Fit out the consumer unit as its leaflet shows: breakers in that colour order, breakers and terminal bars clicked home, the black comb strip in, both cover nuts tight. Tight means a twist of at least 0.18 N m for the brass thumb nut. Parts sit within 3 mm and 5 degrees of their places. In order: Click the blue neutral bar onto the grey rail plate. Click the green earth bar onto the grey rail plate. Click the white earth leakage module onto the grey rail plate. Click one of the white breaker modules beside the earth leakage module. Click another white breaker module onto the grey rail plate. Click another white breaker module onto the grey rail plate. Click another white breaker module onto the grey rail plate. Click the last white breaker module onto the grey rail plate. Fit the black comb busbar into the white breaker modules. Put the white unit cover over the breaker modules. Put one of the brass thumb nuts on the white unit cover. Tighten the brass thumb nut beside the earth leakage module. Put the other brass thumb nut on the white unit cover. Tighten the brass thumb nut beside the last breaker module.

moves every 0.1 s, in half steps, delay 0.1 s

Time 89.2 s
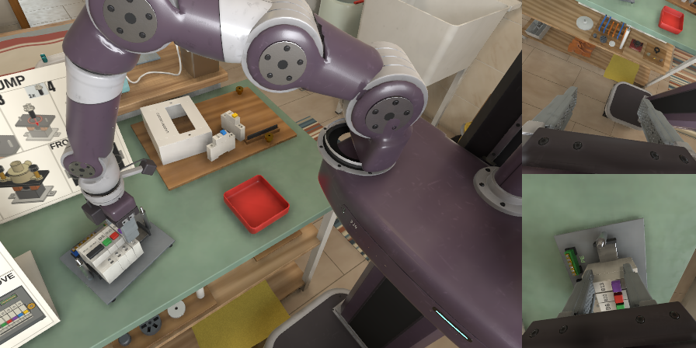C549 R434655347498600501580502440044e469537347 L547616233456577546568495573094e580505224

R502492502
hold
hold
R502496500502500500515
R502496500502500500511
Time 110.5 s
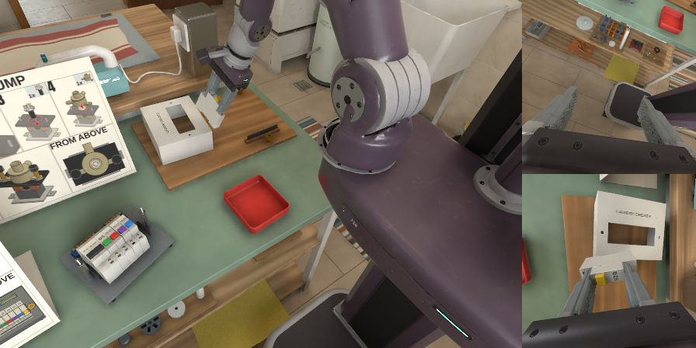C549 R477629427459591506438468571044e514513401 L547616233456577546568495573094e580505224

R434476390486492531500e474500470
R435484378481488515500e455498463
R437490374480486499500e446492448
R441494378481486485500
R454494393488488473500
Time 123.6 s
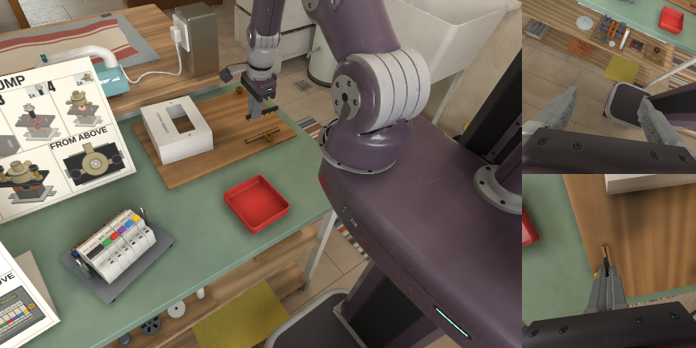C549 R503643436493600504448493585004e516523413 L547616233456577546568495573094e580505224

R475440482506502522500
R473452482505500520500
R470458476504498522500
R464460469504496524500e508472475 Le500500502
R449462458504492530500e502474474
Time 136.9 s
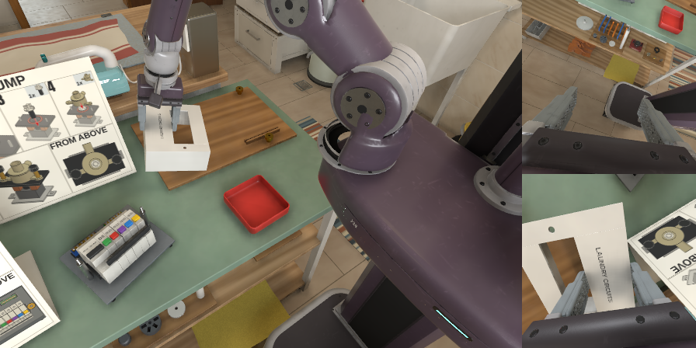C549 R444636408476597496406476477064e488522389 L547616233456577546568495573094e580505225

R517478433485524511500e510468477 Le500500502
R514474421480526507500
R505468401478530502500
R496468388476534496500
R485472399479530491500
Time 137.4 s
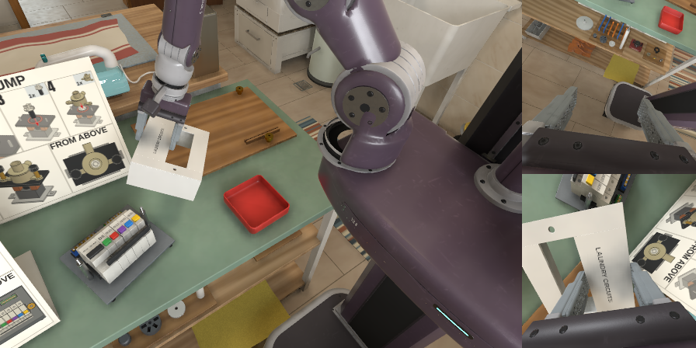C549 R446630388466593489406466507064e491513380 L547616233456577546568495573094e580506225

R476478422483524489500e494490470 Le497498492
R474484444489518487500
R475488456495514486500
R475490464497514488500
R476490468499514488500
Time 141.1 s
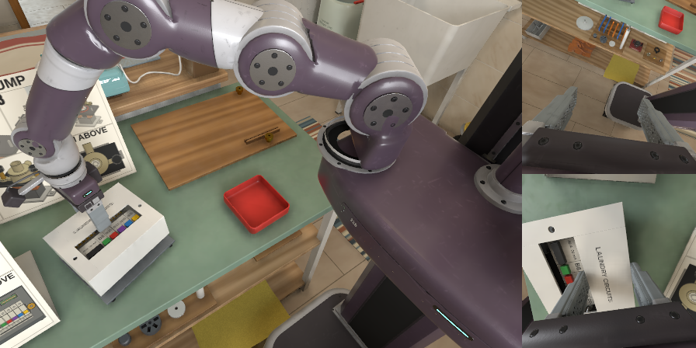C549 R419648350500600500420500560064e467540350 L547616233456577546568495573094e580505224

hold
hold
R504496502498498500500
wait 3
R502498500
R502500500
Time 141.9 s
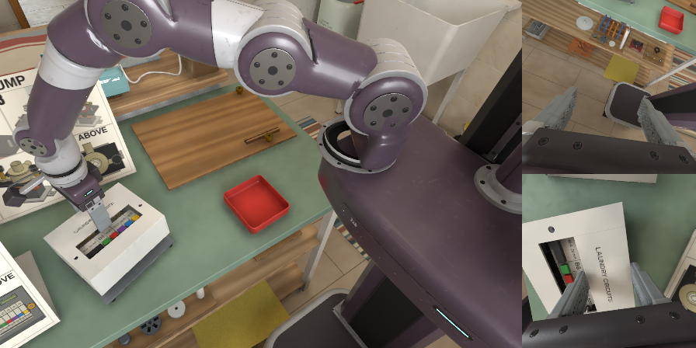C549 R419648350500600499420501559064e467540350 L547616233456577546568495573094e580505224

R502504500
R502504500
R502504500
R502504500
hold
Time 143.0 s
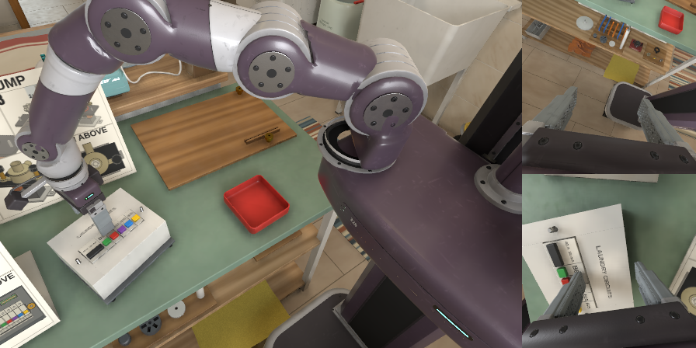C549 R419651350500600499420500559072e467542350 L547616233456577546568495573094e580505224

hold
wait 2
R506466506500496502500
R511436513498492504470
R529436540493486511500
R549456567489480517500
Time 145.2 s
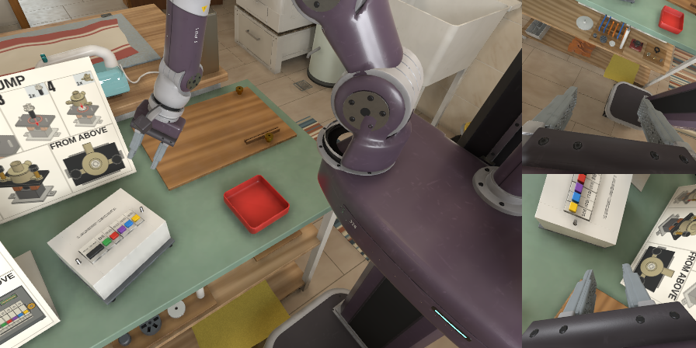C549 R441638383453586481412454514042e491524381 L547616233456577546568495573094e580505225

R558496560532466528500
R567498565542462521500
R575500571551460512500
R583500570555460506500
R591500570556458498500
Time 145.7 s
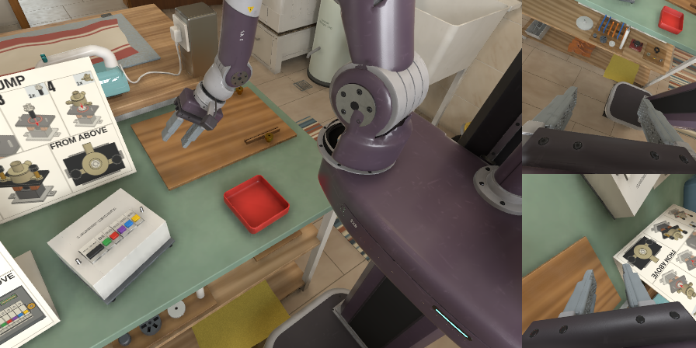C549 R457637401439578490427439468042e507526391 L547616233456577546568495573094e580505224

R597504567553458484500
R601506565548458468500
R607506560537460455500
R608504558528462448500
R596506551517468453500
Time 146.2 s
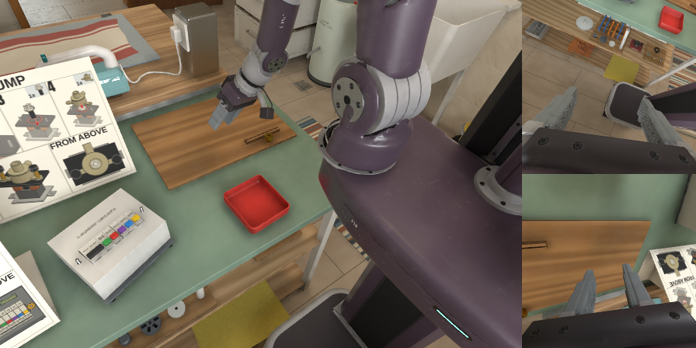C549 R483638419454589505443475422042e522523393 L547616233456577546568495573094e580505225

R577506543509476459500
R558506530504484470500
R539506519501490480500
R529506514499492484500
R525508512499494486500
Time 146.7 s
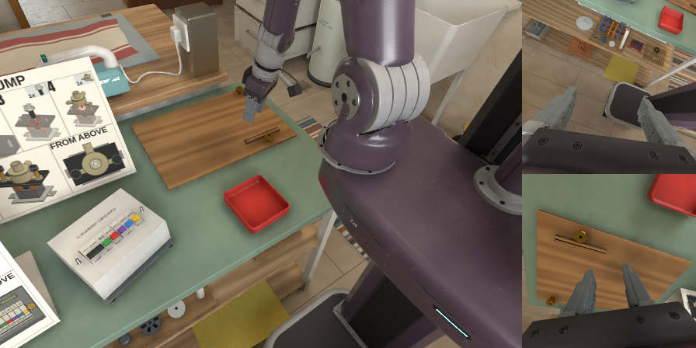C549 R502640429482598506456497410042e521518404 L547616233456577546568495573094e580505224

R525510512499494488500
R529514512497494488500
R535524516495492488500
R537538517495488486500
R531550514497486488500
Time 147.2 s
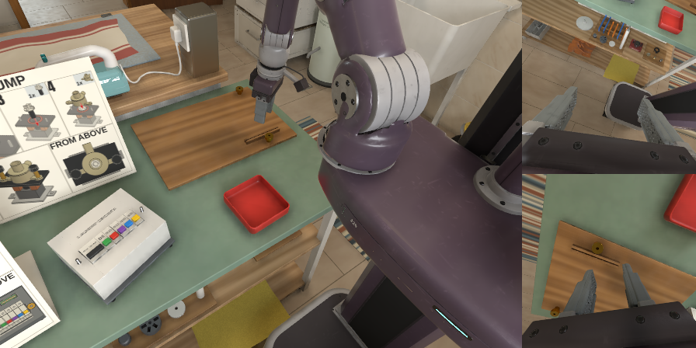C549 R510644433493600502462499407042e521520412 L547616233456577546568495573094e580505224

R521556509499486492500
R510536503500490496500
R504512498
hold
hold
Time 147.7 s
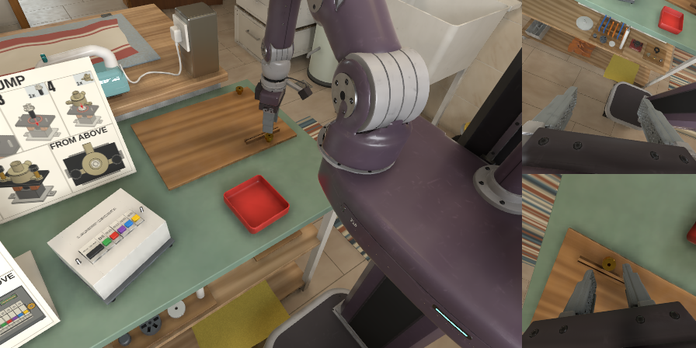C549 R515654436500600499471499404042e521530418 L547616233456577546568495573094e580505225

hold
R500498500
hold
R498498500
hold
hold
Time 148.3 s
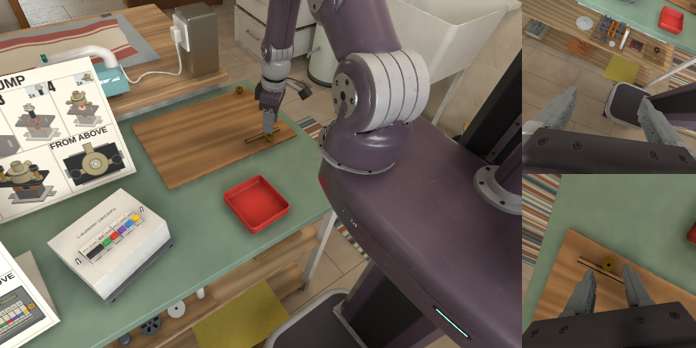C549 R515654436500600500471500404042e520530418 L547616233456577546568495573094e580505225

hold
R504522500500498500500
R504544500500496500500
R502548500
R502538500
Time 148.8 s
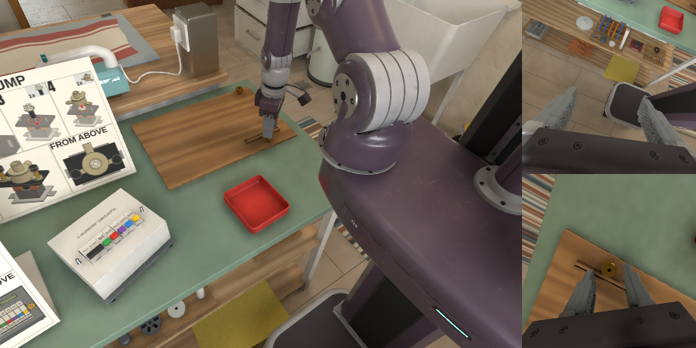C549 R515661436500600500473500404042e520534420 L547616233456577546568495573094e580505225

R502520498
hold
R500498498
R500498498500500500460
R500500500500500500460
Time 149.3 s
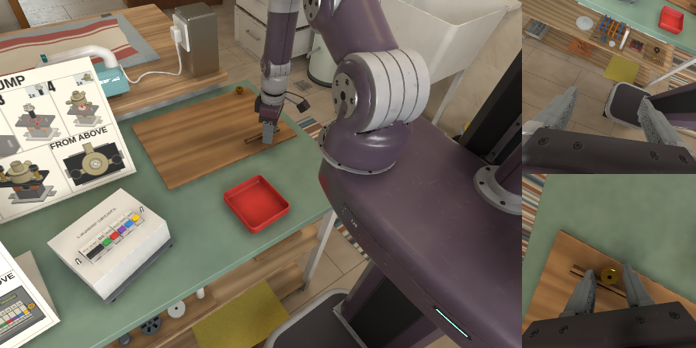C549 R515665436500600500473500404039e520539422 L547616233456577546568495573094e580505225

R502498500500500500476
hold
hold
hold
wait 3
R496468496502494500500
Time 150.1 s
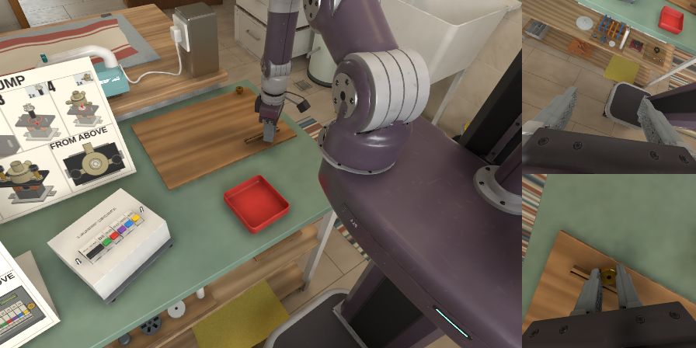C549 R515665436500600500473500404024e520539422 L547616233456577546568495573094e580505225

R489438491506488498500
R483436485508484495500
R479450481508480497500
R479466481508482497500
R483478485506486498500e482482475 Le500500502
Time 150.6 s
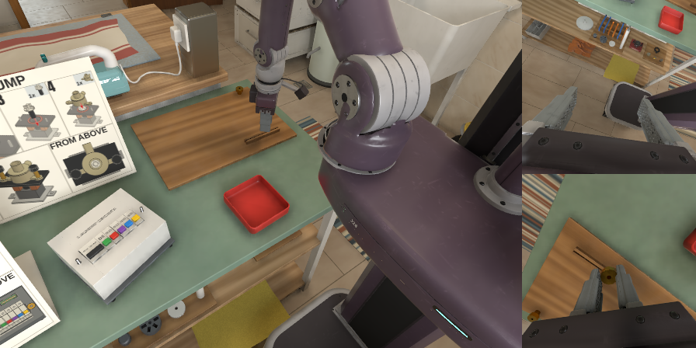C549 R511652433502600506486506401024e517528415 L547616233456577546568495573094e580505225

R485486487506488498500e483486481
R487490489506490498500e488494477 Le500496496
R487490487506490498500e492496469 Le497496490
R485488485506488498500e491496465 Le497498490
R477488482510482495500e490498451 Le498500494
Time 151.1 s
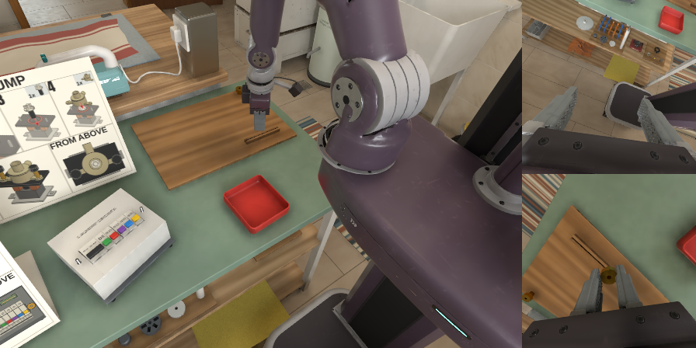C549 R507649430503599512497512401024e513524407 L547616233456577546568495573094e580505224

R468488476516474495500
R451486465524462492500
R437484454529448490500
R430484449533442488500
R426486447535440487500
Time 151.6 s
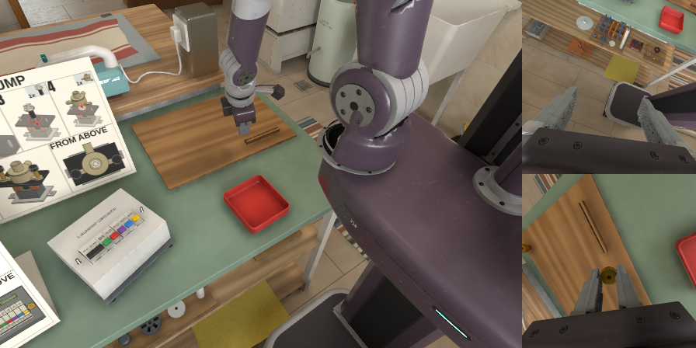C549 R493645421503594534533531411024e511526385 L547616233456578546568495573094e580505223

R424486449533440488500e477516425
R422486447531438488500
R420486442525436486500
R419486436521434482500
R421486430515434479500
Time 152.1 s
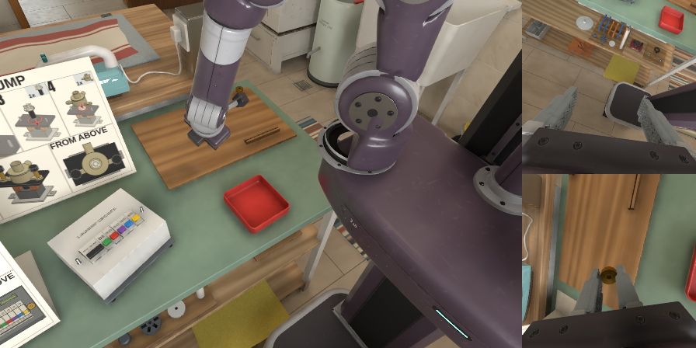C549 R471640405486581557578545456024e505530364 L547616233456577546568495573094e579505223

R420488424510432477500
R422488419506432477500
R424488415504434476500
R428488413500434472500
R436490412494438470500
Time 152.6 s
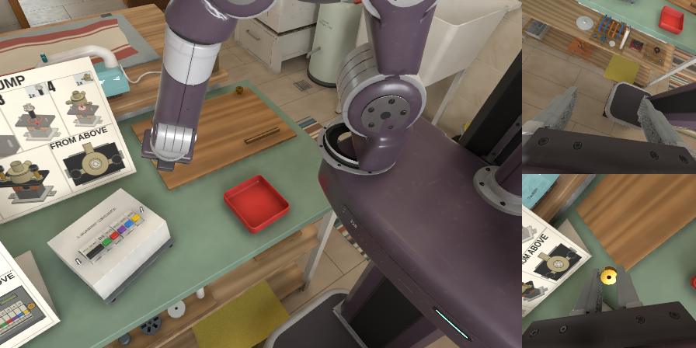C549 R449637382469580551595527516024e497528352 L547616233456577546568495573094e580505223

R446492418488446471500
R457492431486454473500
R468494444486464479500
R477496456487472481500
R483496461489476485500
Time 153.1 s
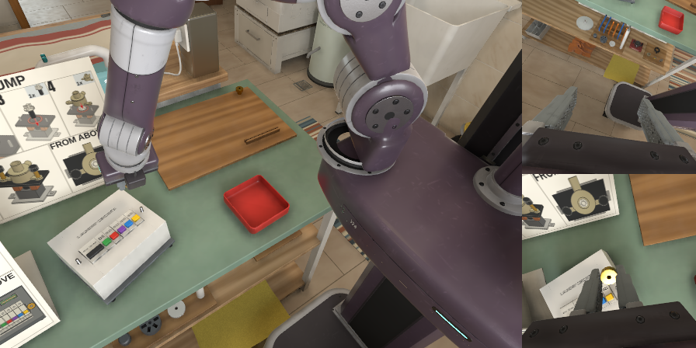C549 R436635363471591530583508555024e487522347 L547616233456577546568495573094e580505223

R485496465489478487500
R486496467491480487500
R486496467491482487500
R483494463491480487500
R479494459489478485500e490502497 Le503504510
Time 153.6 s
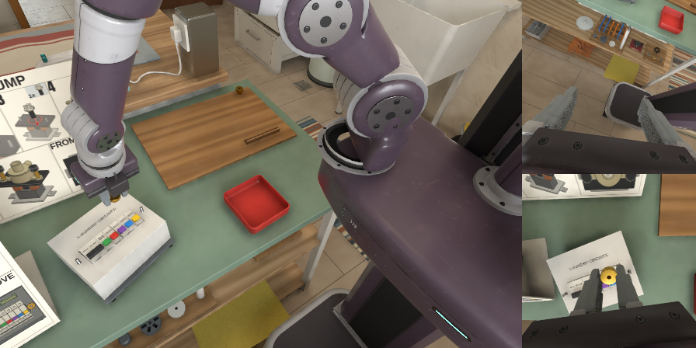C549 R432634353479596518572502570024e480519345 L547616233456577546568495573094e580505223

R474492446487472481500e483514487
R467494428484464477500
R457500409484458477500
R453512403484458479500
R465530430489470487500
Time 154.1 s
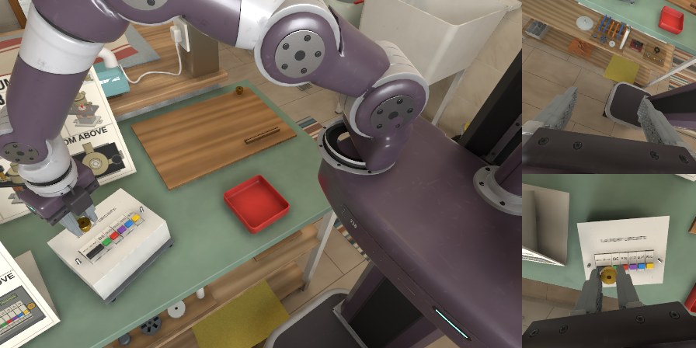C549 R422634333496600503547499588024e475525340 L547616233456577546568495573094e580505224

R483544465494484496500
R497532490498494500500
R502510500
hold
hold
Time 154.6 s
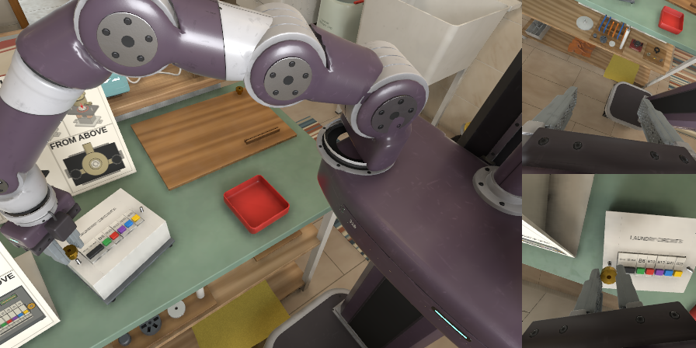C549 R419641326500600500536500593024e470537335 L547616233456577546568495573094e580505224

hold
hold
R502498504
hold
hold
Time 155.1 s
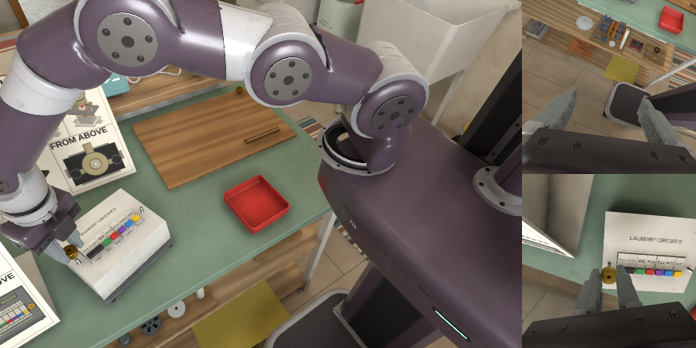C549 R419641326500600500536500593024e470537335 L547616233456577546568495573094e580505224

hold
R502510502498500502500
R502522502498500504500
R502522502
R502516502
R504514502
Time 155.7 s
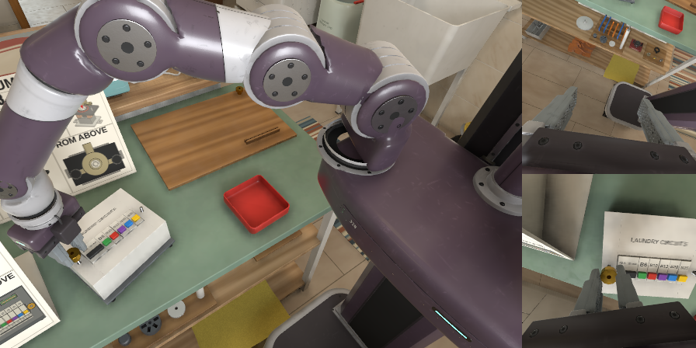C549 R419644326499600499536501593024e469539336 L547616233456577546568495573094e580505224

R502514502
R502508500
hold
hold
R502502502500542500500
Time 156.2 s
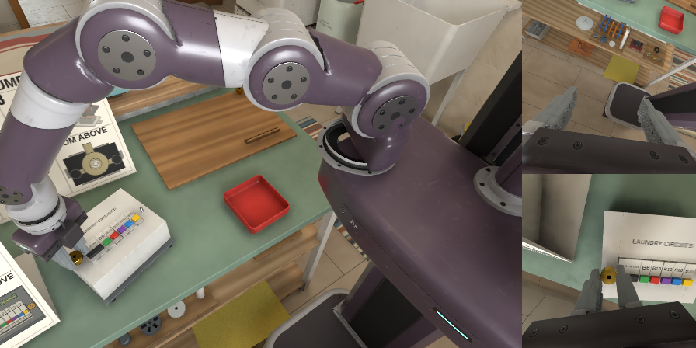C549 R419647326498600499536501593024e469541335 L547616233456577546568495573094e580505224

R502502502500586500500
R502502502500602500500
R502502502500602498500
R502502502500602498500
R502502502500604500500
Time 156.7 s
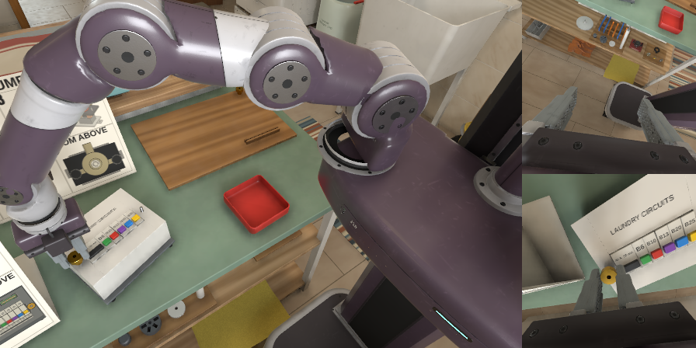C549 R419647326498600500587502548024e469541335 L547616233456577546568495573094e580505224

R502502502500604500500
R502502502500604498500
R502502502500602498500
R502502502498602500500
R502502502498604500500
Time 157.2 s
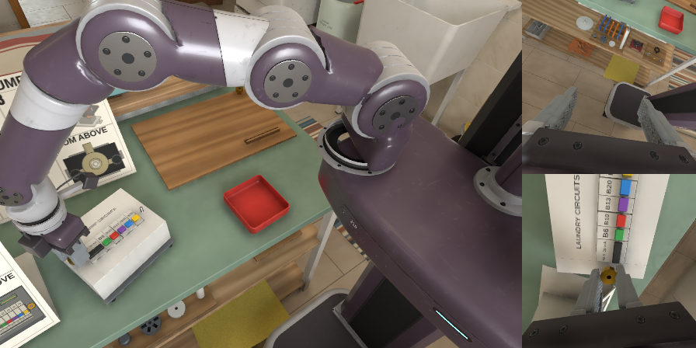C549 R419647326498600500590501456024e469541335 L547616233456577546568495573094e580505224

R502502502500604498500
R502502502500604498500
R502502502498604498500
R502502502498604500500
R502502502500604500500
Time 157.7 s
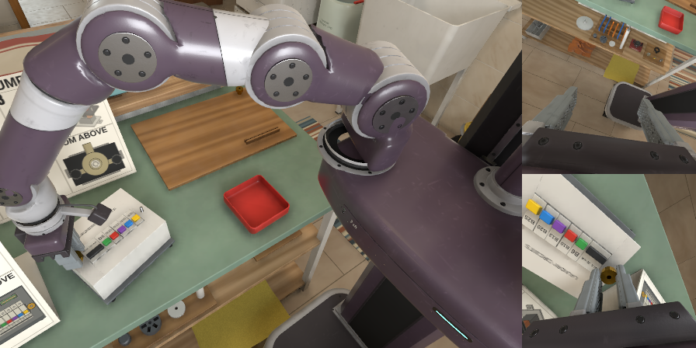C549 R419647326499600500515500401024e469541335 L547616233456577546568495573094e580505224

R502502502500604498500
R502502502498604500500
R502500502498604500500
R502500502500602500500
R502500502500602500500
